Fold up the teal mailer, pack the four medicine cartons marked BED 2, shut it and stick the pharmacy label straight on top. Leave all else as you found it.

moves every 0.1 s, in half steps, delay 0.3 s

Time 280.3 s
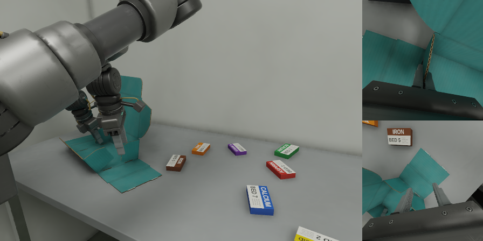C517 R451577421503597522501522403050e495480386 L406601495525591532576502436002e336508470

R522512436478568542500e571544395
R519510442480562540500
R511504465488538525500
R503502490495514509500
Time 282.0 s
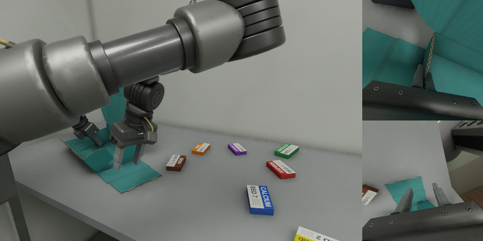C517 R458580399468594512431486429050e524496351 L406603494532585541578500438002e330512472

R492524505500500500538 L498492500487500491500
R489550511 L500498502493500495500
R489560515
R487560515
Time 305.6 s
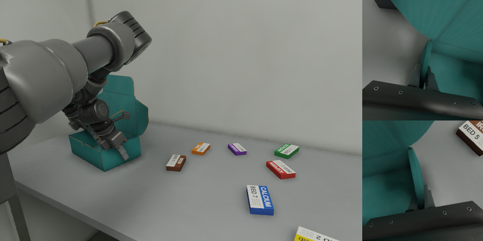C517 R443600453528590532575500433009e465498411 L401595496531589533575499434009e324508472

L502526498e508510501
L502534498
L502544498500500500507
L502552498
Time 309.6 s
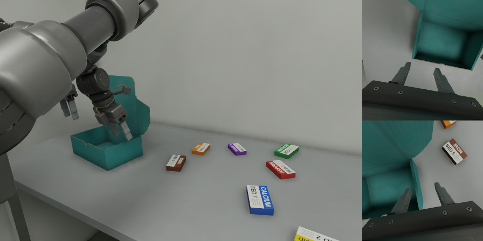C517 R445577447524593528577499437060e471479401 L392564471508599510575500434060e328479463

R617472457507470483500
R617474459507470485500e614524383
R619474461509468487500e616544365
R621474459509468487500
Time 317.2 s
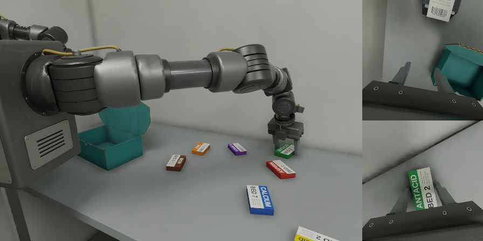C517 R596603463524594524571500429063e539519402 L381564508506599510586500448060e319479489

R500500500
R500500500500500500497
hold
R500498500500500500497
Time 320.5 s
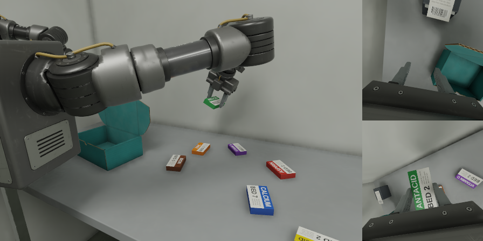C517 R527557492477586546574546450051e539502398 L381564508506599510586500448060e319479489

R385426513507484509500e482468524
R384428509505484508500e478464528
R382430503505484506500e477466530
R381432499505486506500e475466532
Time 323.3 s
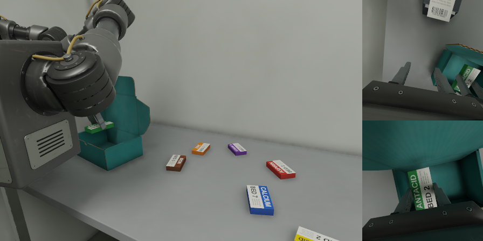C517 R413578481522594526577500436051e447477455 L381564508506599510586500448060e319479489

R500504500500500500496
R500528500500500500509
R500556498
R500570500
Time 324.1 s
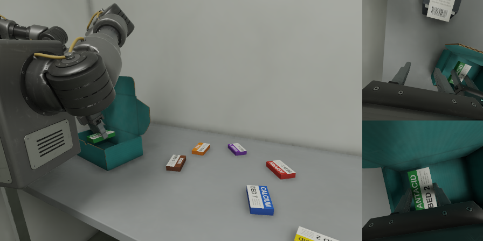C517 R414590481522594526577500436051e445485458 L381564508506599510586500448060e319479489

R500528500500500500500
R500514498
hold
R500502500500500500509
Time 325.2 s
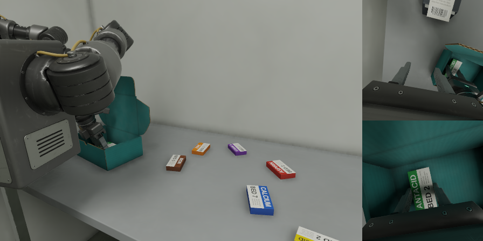C517 R414602481522594526576500435051e443496462 L381564508506599510586500448060e319479489

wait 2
R500498500
R500476500
R500436500
R502408498
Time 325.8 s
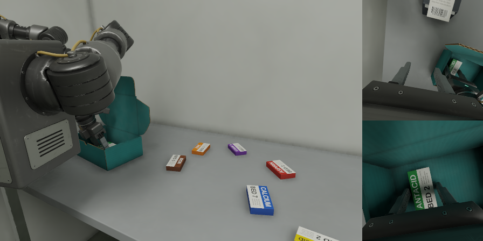C517 R413602481522594525576499435066e443496462 L381564508506599510586500448060e319479489

R500400498
R502396500500498504500
R508386499497494508500
R514380497495490512500
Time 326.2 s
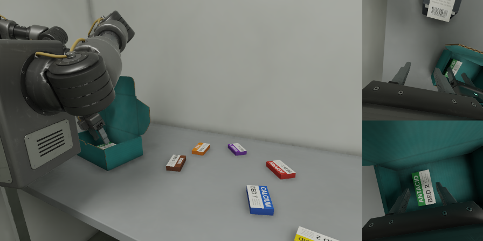C517 R413593481522594525576499435066e445487459 L381564508506599510586500448060e319479489

R518374494495486516500
R521376490496482518500e589430438
R527378488496478518500e592438429
R537382485498474518500
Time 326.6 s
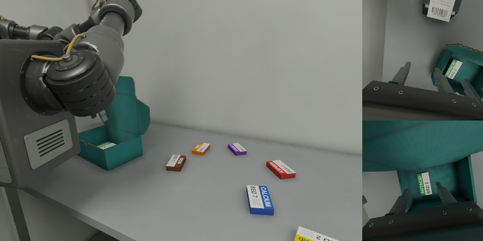C517 R415566480516596525579503439066e456471451 L381564508506599510586500448060e319479489

R550386479500470518500
R566396480502464518500
R583414482504462518500
R599438489506462518500
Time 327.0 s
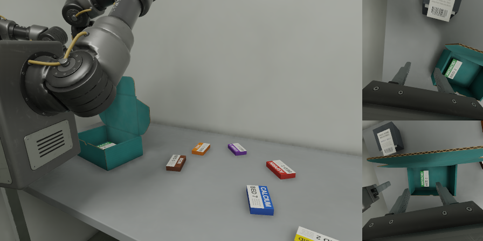C517 R420542478501597524586512450066e477457436 L381564508506599510586500448060e319479489

R614468496508462517500e615538421
R621498501507466515500e604550428
R621522505507472511500
R617542507509478507500
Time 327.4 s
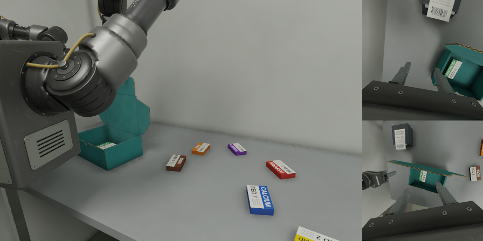C517 R438520474479595524594527478066e503457419 L381564508506599510586500448060e319479489

R613556508508482503500
R611566504506486501500
R608570500504490500500e541548464
R608574494504492498500
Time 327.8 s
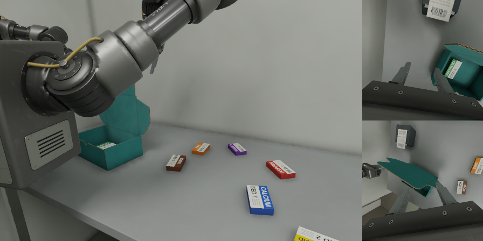C517 R464523475464591523593536501066e523470406 L381564508506599510586500448060e319479489

R605576488506492495500
R603580483503494494500
R602580477503496492500
R600578471503496490500
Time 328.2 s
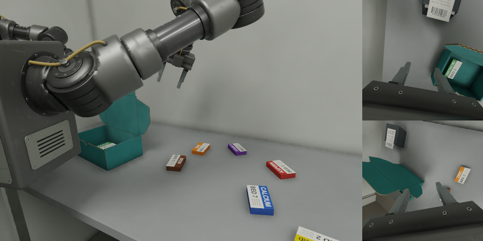C517 R488538475462589524592537510066e532481398 L381564508506599510586500448060e319479489

R599574465501496490500e519532464
R601572459501496488500e515528467
R602570455501498486500
R600568449501498486500e516544460
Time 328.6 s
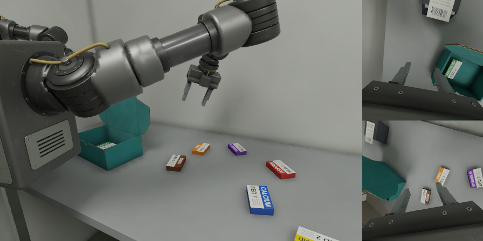C517 R510556470465591525594532515066e539492390 L381564508506599510586500448060e319479489

R599564443499498486500e514544461
R601556437499498484500e510534461
R600550431499498484500
R600542427500500482500
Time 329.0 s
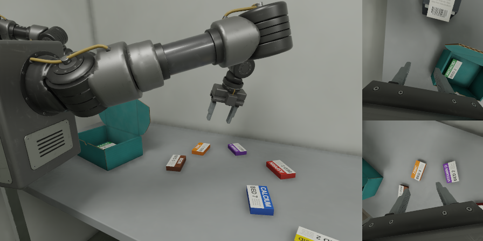C517 R533571460473593524596523517066e542499382 L381564508506599510586500448060e319479489

R601538421500502482500
R599530419500502482500
R599526417498502482500
R574516435499502486500
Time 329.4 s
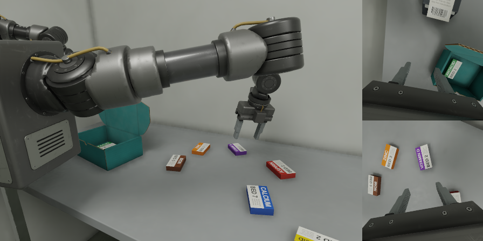C517 R555583446484596524598512518066e544507373 L381564508506599510586500448060e319479489

R535506469
R508498495
R498496504500500498500
hold
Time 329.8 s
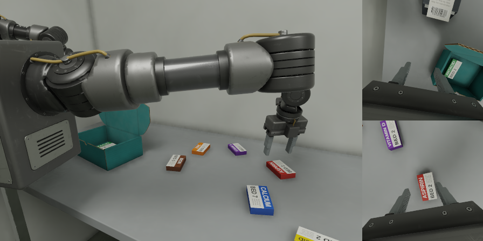C517 R575589429495597524599501517066e545513362 L381564508506599510586500448060e319479489

hold
R500518500
R500536502
R502544502
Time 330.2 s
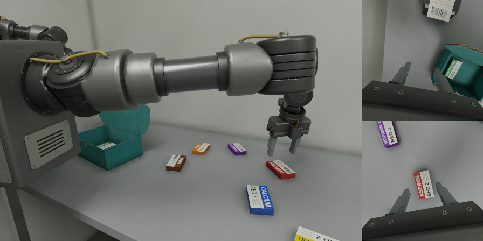C517 R575588428496597524599500517066e545513362 L381564508506599510586500448060e319479489

R502542502e503516506
R500542500e501518506
R500540500e502514504
R500524500502498500500
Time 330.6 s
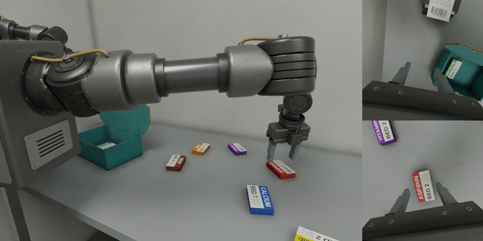C517 R576595428496597523599500517066e545515363 L381564508506599510586500448060e319479489

hold
R500498500500500500500
hold
R500500500500500500497
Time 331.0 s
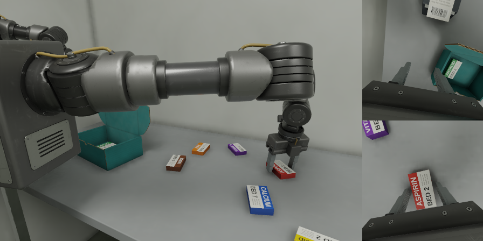C517 R576603428496597524598500517066e545517364 L381564508506599510586500448060e319479489

R500500500500500500496
hold
hold
R498498500500500500497
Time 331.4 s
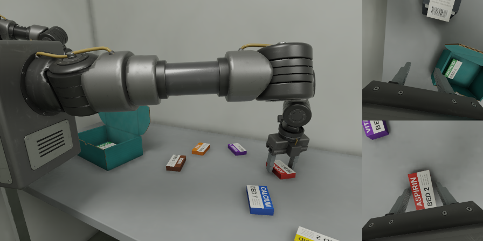C517 R576603428496597524598500518066e545517364 L381564508506599510586500448060e319479489

hold
R500500500500500500497
hold
R500500500500500500497
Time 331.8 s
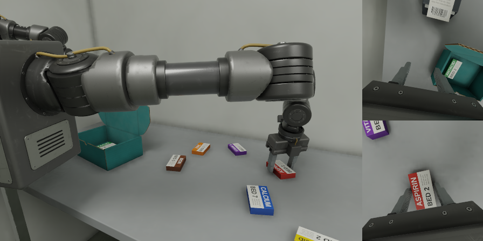C517 R576602428496597524598500517059e545517364 L381564508506599510586500448060e319479489

hold
R500500500500500500497
hold
R500500500500500500497
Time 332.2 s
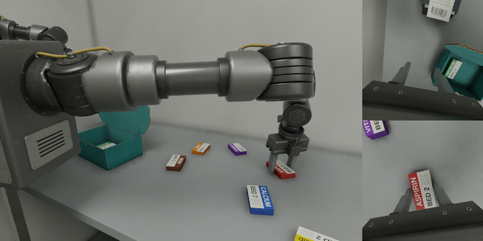C517 R576603428496597524598500517053e545517364 L381564508506599510586500448060e319479489

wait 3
R498460500
R493424507502500502500
R468412529507502507500
R442420551511504513500
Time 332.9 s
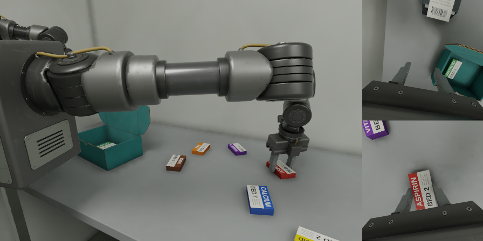C517 R576603428496597524598500517049e545517364 L381564508506599510586500448060e319479489

R424430569516504517500
R415438578518504518500
R411438578516502519500
R408432575516500519500
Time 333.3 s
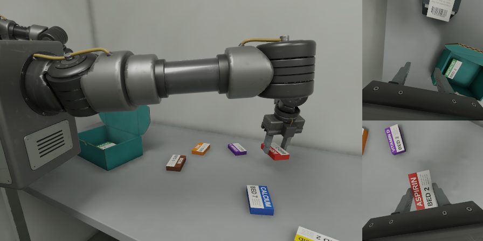C517 R570586434492595529599504516049e545515363 L381564508506599510586500448060e319479489

R408428569514500517500
R409426564514498517500e498474520
R407422563511496515500
R409420557509498513500
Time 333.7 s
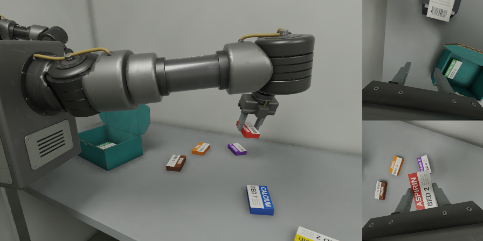C517 R551572451480590540598515515049e545512365 L381564508506599510586500448060e319479489

R406420551509496513500
R404422545509496511500
R401422539507496509500
R399422537505494510500e489458537
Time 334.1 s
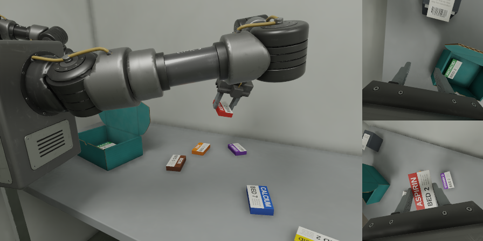C517 R531556464470584546595524518049e544506371 L381564508506599510586500448060e319479489

R398426531505494510500
R396428526503494508500
R391432520
R389436516500496504500
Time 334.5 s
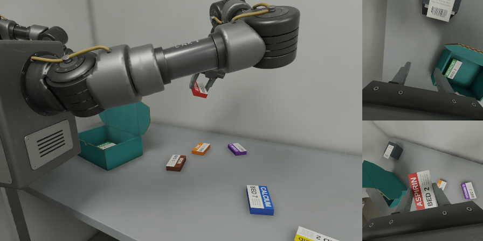C517 R510539473463579549593530523049e542499379 L381564508506599510586500448060e319479489

R387444512498496504500
R382448507496496504500e467446551
R380458501494498503500e461442552
R377466497492500501500e453444558
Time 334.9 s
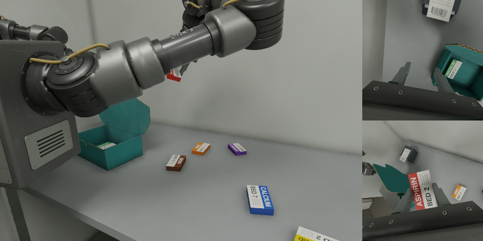C517 R487524477458577549591533526049e538490388 L381564508506599510586500448060e319479489

R377480493490502499500e446446563
R375494489488504499500e438448568
R376510487486508497500e428450573
R380528485482514496500e419452576
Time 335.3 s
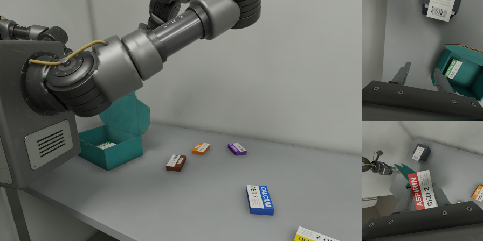C517 R460515478457578545590536525049e530478401 L381564508506599510586500448060e319479489

R392550484479520494500
R402572481477526492500
R424594483475534490500
R448610485475540488500
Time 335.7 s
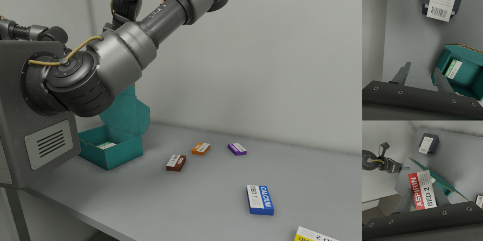C517 R434517475461584538592535515049e514466416 L381564508506599510586500448060e319479489

R474620484479542486500e408514571
R497624484482546482500
R520624482486548479500
R539620482488546477500
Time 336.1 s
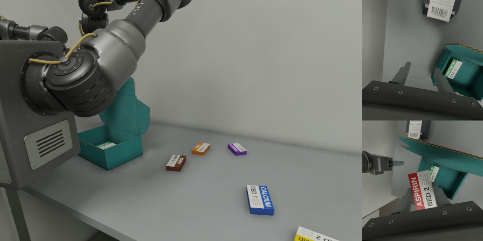C517 R417536471477593530595528487049e492464435 L381564508506599510586500448060e319479489

R553618481492546477500e434536542
R557604483494542476500e437528532
R539560486497526484500
R514518495
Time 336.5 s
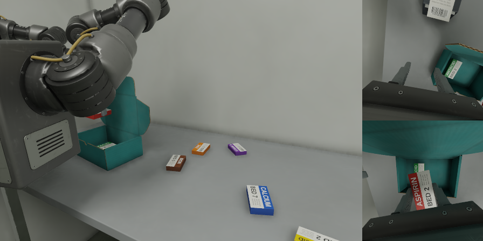C517 R418560468497597524589513456049e475472448 L381564508506599510586500448060e319479489

hold
hold
R500528500500500500496
R498558500500500500509
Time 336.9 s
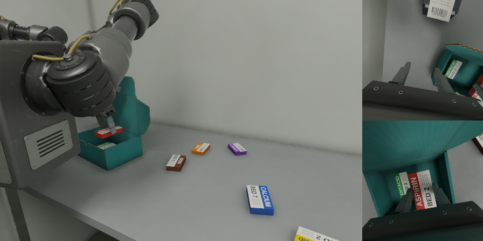C517 R428578465516597518576500435049e467476453 L381564508506599510586500448060e319479489

R500572500
R500570500
R500564500
R500556498e485542515
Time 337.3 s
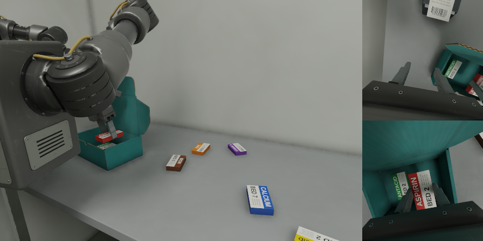C517 R428584465516597518576500435048e466482455 L381564508506599510586500448060e319479489

R500542498e489532511
R498528500
R500514500
hold
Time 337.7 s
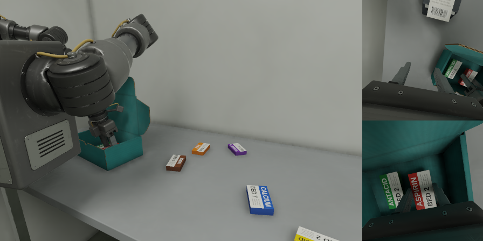C517 R428598465516597518576500435049e463493460 L381564508506599510586500448060e319479489

hold
R500500500500500500516
hold
hold
hold
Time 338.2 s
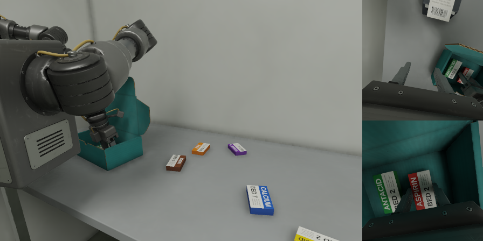C517 R428602465516597518576500435049e463497461 L381564508506599510586500448060e319479489

hold
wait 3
R500476500
R500436500
R500410498
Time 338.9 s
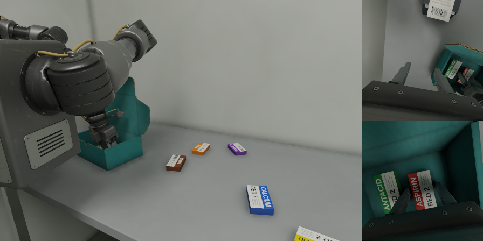C517 R428602465516597518576500435065e463497461 L381564508506599510586500448060e319479489

R500402496
R490406479491500507500e528422459
R471414448478502520500e550438457
R465420427467504533500e582458454
